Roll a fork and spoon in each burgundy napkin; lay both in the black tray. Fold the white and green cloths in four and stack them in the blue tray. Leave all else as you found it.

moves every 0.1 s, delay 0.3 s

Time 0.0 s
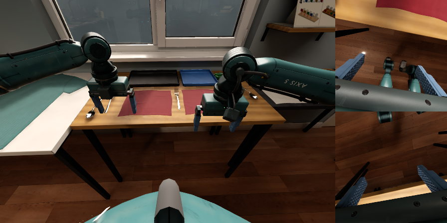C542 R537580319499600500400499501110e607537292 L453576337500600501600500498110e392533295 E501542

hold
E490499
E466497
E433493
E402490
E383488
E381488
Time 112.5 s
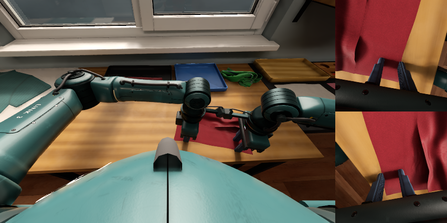C552 R561606297500600500521500598030e628541265 L517607307500600500479500402030e442555312 E500552

hold
hold
R500502500
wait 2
R500502500500500500492 L500503500499500501492
hold
R500503500 L499502500500500500492
R500503500500500500492 L499503500500500500492
L499503500500500500492
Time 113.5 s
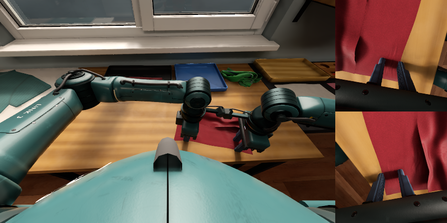C552 R561606297500600500521500598022e628541265 L517607307500600500479500402022e442555312 E500552

R501502501500500500494 L500503500500500500494
L500503500500500501496
R501502500500500500497 L500503500499500501497
R501503500
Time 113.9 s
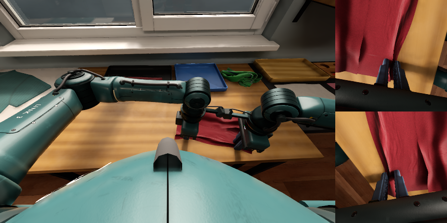C552 R561606297500600500521500598007e628541265 L517607307501600500479500402008e441555312 E500552

R500503500500500500497 L499503500500500500497
hold
hold
R501502500
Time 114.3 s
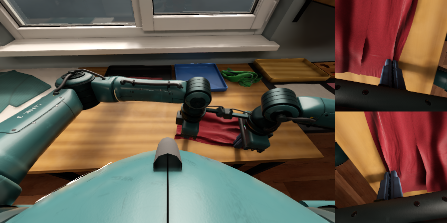C552 R561606297500600500521500598002e628541265 L517607307500600500479500402001e442555312 E500552

hold
hold
hold
R500503500
hold
hold
hold
R501502500
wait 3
R501501501 L499501500
R501499501 L499499501
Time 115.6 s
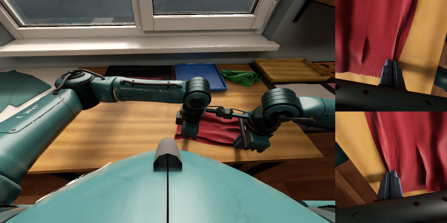C552 R561606297499600501521500598002e628541265 L517607307500600500479500402001e442555312 E500552

R501496502 L500496501
R501493502 L500493502
R501490503 L500491502
R501489503 L501489503
R501488504 L501487504
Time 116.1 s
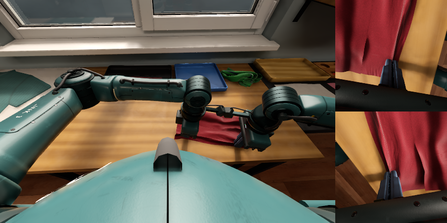C552 R561604298499600500521500598002e628541265 L517604308500600500479500402001e442554312 E500552

R501488506499500500500 L501487505
R502488508498500500500 L502488507499500500500
R503489510498500500500 L502489510498500501500
R502490511498500500500 L502489511498500501500
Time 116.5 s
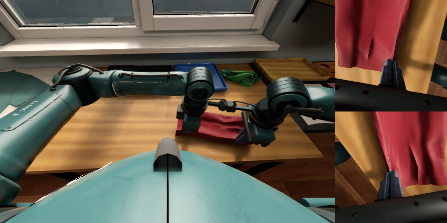C552 R561599300499600500521500598002e628539265 L517599309500600500479500402001e442551313 E500552

R502491511498500500500 L503490511498500500500
R503491512498500500500 L503491512498500500500
R503492513498500500500 L503492512498500501500
R503496513497500500500 L503495513498500501500
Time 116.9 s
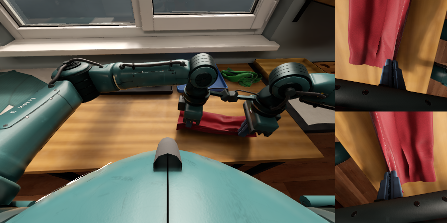C552 R562594304499600497521503598002e627538267 L518595314499600497479497402001e444548313 E500552

R503499514497500501500 L503498514497500500500
R503500514498500501500 L503499515497500500500
R503500514498500500500 L503500515498500500500
R503500515497500500500 L503500515498500501500
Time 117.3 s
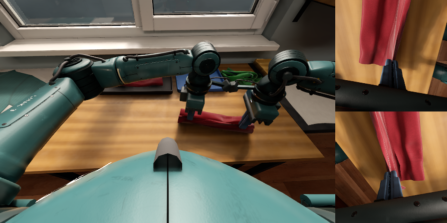C552 R564592310498600493521508598002e626537271 L519592319498600493479493402001e446547313 E500552

R503501515 L503501515498500501500
R503503514498500501500 L503502514498500500500
R503504514498500501500 L503504514498500500500
R503505514498500500500 L503506514498500501500
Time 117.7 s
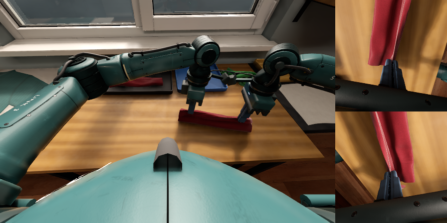C552 R565592317498599489521511597002e624538274 L521592326497599489479489403001e450546313 E500552

R503506514498500500500 L503506514498500501500
R503506513498500500500e495499508 L503506514498500500500
R503507513498500500500 L503507513498500500500
R503507513 L503507513
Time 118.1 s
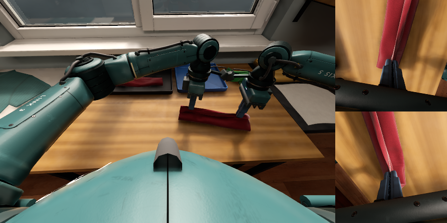C552 R566594323497599486521515597002e621539278 L522594332497599486479485403001e454546313 E500552

R503508513499500500500 L503507513499500500500
R503507512 L503507512
R502507510 L502507510
R501506508 L502505508
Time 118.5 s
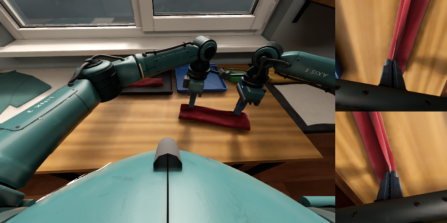C552 R568598329497599483521517596002e619540282 L523598338496598483479483404001e459547311 E500552

R501504506 L502504507
R502503505 L501504506
R501503504 L501503504
hold
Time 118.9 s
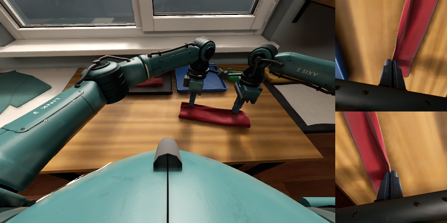C552 R568601333497599483521517596002e617541284 L524601342496598483479482404001e463547310 E500552

hold
hold
R500501501 L500501502
R501502503 L501503503
R501503504 L501504504
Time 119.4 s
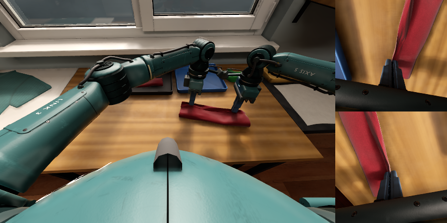C552 R569601334497599483521517596002e617541284 L524601343496598483479483404001e464547310 E500552

R501504504 L501505504
R501504504 L501505504
R501505504 L501505504
R501504504 L500505504
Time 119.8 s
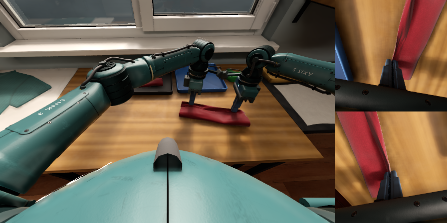C552 R569603335497599483520517596002e616542285 L525603345496598483479482404001e466547309 E500552

R501503503 L501504502
R500502501 L501502501
hold
hold
